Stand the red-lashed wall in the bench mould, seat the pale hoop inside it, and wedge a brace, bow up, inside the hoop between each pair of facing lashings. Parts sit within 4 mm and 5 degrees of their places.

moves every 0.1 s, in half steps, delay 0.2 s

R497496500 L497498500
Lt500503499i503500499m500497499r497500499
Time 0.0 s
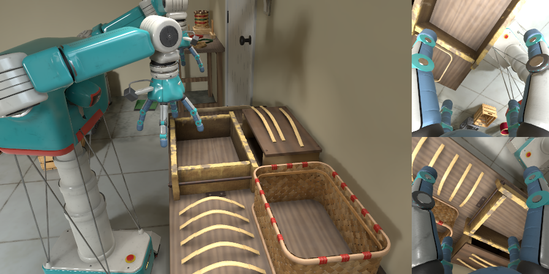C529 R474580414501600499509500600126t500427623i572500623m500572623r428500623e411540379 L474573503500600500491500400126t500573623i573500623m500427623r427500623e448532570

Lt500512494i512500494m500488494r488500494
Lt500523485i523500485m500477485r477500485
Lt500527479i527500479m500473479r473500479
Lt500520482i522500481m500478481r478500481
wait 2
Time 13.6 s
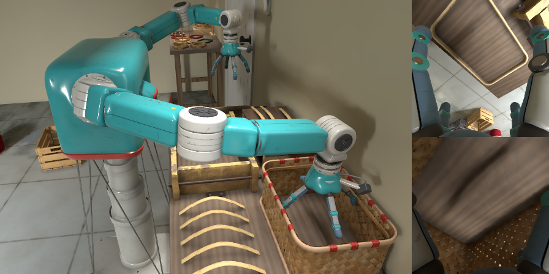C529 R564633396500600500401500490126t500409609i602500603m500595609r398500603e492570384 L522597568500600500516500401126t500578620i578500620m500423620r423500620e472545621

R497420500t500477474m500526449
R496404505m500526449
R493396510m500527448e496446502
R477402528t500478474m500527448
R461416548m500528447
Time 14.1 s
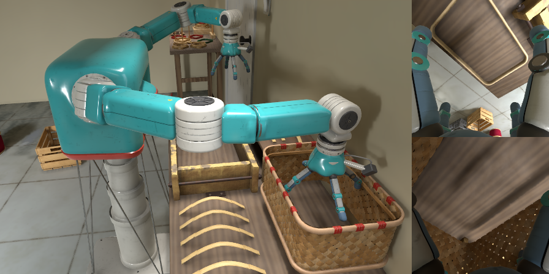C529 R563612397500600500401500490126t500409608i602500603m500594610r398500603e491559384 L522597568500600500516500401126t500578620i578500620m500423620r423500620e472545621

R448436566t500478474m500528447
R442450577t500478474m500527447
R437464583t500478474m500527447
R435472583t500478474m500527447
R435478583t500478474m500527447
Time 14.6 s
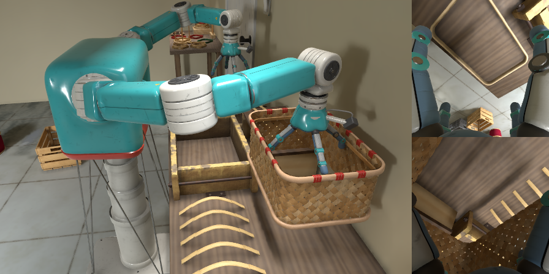C529 R551596413500600500400500490126t500409608i602500603m500594610r398500603e486550380 L522597568500600500516500401126t500578620i578500620m500423620r423500620e472545621

R433482585t500478474m500527447
R434486588t500478474m500527447
R434490588t500478474m500527447
R435494586t500478474m500527447e515484526
R435498583t500478474m500527447
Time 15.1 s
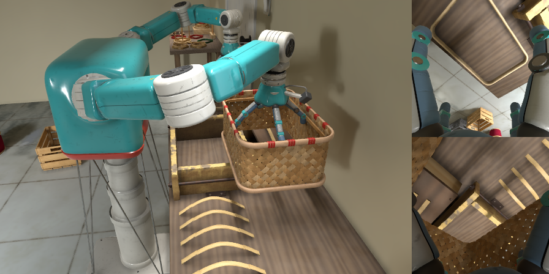C529 R533592436501600500400501490126t500409608i602500603m500594610r398500603e487547382 L522597568500600500516500401126t500578620i578500620m500423620r423500620e472545621

R433500585t500478475m500527448
R435502586m500527448
R435508586t500478475m500528448
R433512585t500478475m500528448
R435516583m500528448
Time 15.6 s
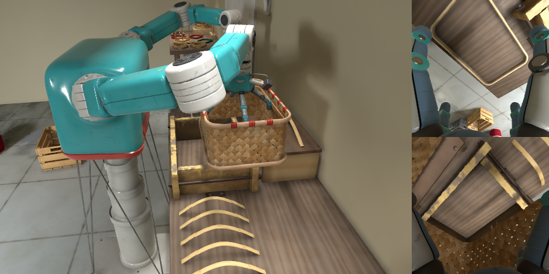C529 R516593460501600500400501490126t500409608i602500603m500594610r398500603e493544393 L522597568500600500516500401126t500578620i578500620m500423620r423500620e472545621

R437522583t500478475m500528447
R444528571m500528447
R454534558t500478475m500528447
R468532539m500528447
R482528521t500478475m500528447
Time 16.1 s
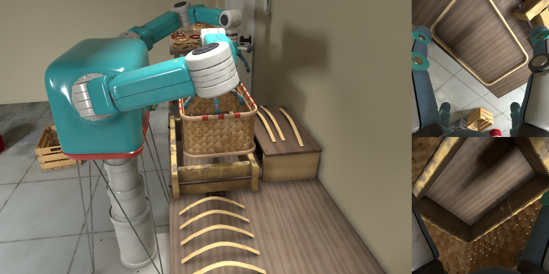C529 R499600481501600500400501490126t500409608i602500603m500594610r398500603e501545410 L522597568500600500516500401126t500578620i578500620m500423620r423500620e472545621

R493516510m500528447
R496504502499500502500t500478475m500528447
Rm500528447
Rt500478475m500528447
Rm500528447
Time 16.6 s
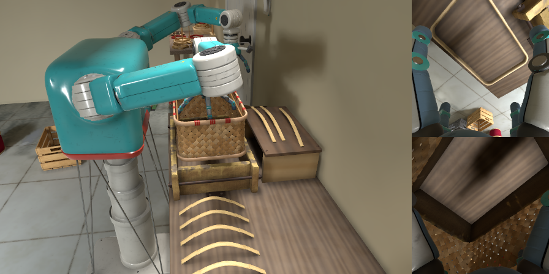C529 R496606486500600500401500490126t500409608i602500603m500594610r398500603e502547414 L522597568500600500516500401126t500578620i578500620m500423620r423500620e472545621

Rt500478475m500528447
Rm500528447
R499502502503500500500t500478475m500528447
R501510506m500528447
R500514503502498501500t500478475m500528447
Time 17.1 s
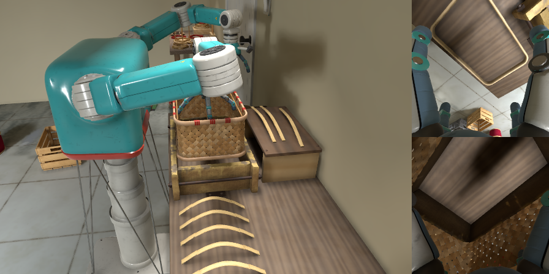C529 R496606486500600500401500490126t500409608i602500602m500594610r398500602e502548413 L522597568500600500516500401126t500578620i578500620m500423620r423500620e472545621

R499514502m500528447
R497514500t500478475m500528447e500500503
R497512500m500528447e500500503
R498508503t500478475m500528447
Rm500528447
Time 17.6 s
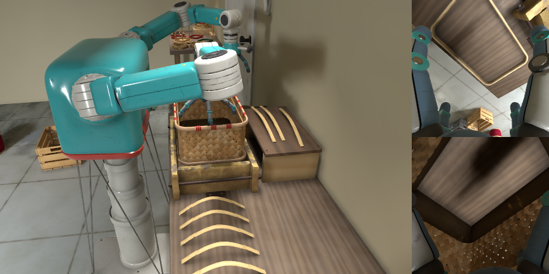C529 R496610486499600501401500490126t500409608i602500602m500594610r398500602e502549413 L522597568500600500516500401126t500578620i578500620m500423620r423500620e472545621

R500502507t500478475m500528447
Rm500528447
Rt500478475m500528447
Rm500528447
R498490509497500500500t500478475m500528447
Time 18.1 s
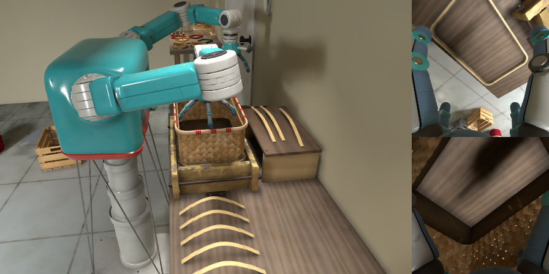C529 R496611485500600502401500490126t500409608i602500602m500594610r398500602e503550413 L522597568500600500516500401126t500578620i578500620m500423620r423500620e472545621

R498478509494500501500m500528447
R498472506494498501500t500478475m500528447
R497470500494498501500m500528447
R498478499496500499500t500478475m500528447
Rm500528447
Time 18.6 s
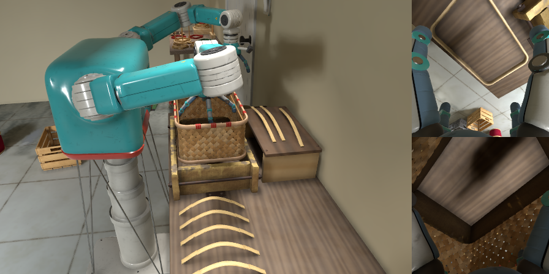C529 R496607486499600499401499489126t500409608i602500602m500594610r398500602e502547415 L522597568500600500516500401126t500578620i578500620m500423620r423500620e472545621

Rt500478475m500528447
Rm500528447
Rt500479475m500528447
R497496500t500479475m500528447
Rt500478475m500528447
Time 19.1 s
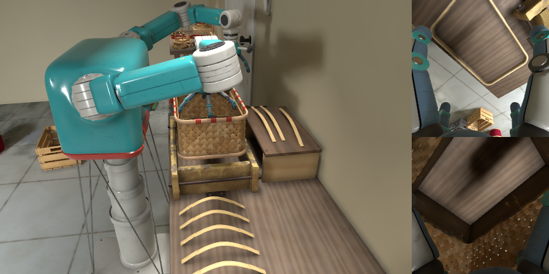C529 R496605486499600497401499489126t500409608i602500602m500594610r398500602e502546416 L522597568500600500516500401126t500578620i578500620m500423620r423500620e472545621

R495504496503500500500t500478475m500528447
R495512494m500528448
R495516494503500500500t500479476m500528448
R497518498m500528448
R498516499t500478476m500528448
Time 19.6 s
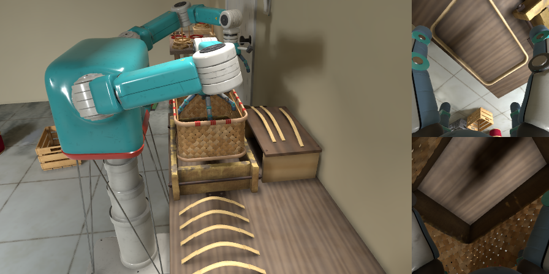C529 R496607486500600499401499489126t500409608i602500602m500594610r398500602e502548414 L522597568500600500516500401126t500578620i578500620m500423620r423500620e472545621

R497512500m500528448
R497508500m500528448
Rm500528448
Rm500528448
Rm500528448
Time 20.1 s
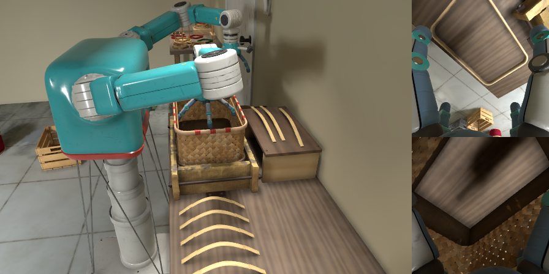C529 R496611485500600499401500490126t500409608i602500602m500594610r398500602e503549414 L522597568500600500516500401126t500578620i578500620m500423620r423500620e472545621

Rt500479476m500528448
Rt500478476m500528448
R498508503m500528448
R498526503m500528448
R496550505497498500500m500528448
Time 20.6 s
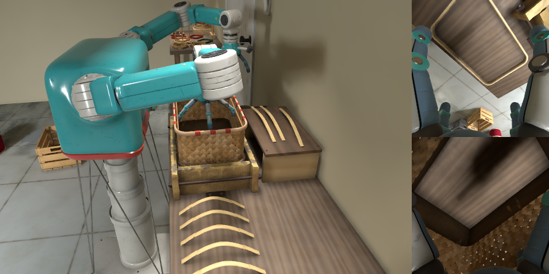C529 R496612485500600499401500490126t500409608i603500602m500594610r397500602e503550414 L522597568500600500516500401126t500578620i578500620m500423620r423500620e472545621

R496568509494500501500m500528448
R496572512494500501500t500479476m500528448
R496566512m500528447
R494562505496498502500m500525449
R491550498m500524450
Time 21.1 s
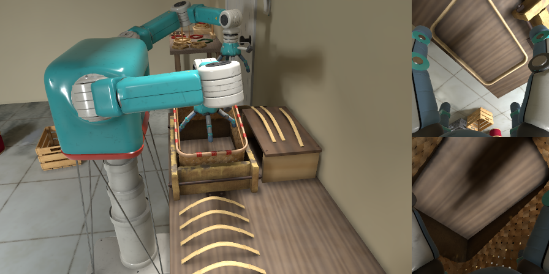C529 R496625485501600497401500490126t500408607i603500602m500597607r397500602e505558417 L522597568500600500516500401126t500578620i578500620m500423620r423500620e472545621

R490536497497500500500t500478476m500524451
R490526497t500478476m500524451
Rt500478476m500524451
Rt500478476m500524451
Rt500478476m500524451
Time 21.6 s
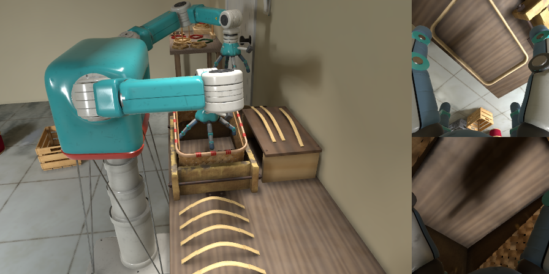C529 R497630486500600496401499490126t500409607i603500602m500598607r397500602e505561418 L522597568500600500516500401126t500578620i578500620m500423620r423500620e472545621

Rm500524451
Rt500478477m500524451
Rt500478477m500524451
Rm500524451
Rm500524451
Rm500524451
Rm500524451
Rm500524451
Rt500478476m500524451
Rm500524451
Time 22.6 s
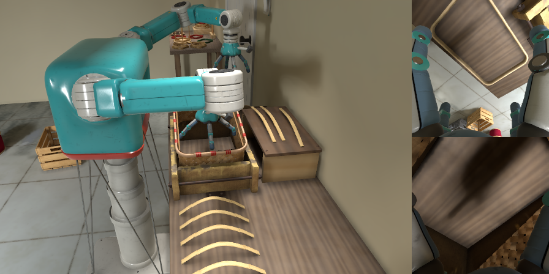C529 R497630486500600496401499489126t500409608i603500601m500598607r397500601e505561418 L522597568500600500516500401126t500578620i578500620m500423620r423500620e472545621

Rt500478476m500524451
Rt500478477m500524451
Rm500524451
Rm500524451
Rm500524451
Rm500524451
Rm500524451
Rm500524451
Rt500478477m500524452
Rt500478477m500524452
Rm500524451
Rm500524451
Rm500524451
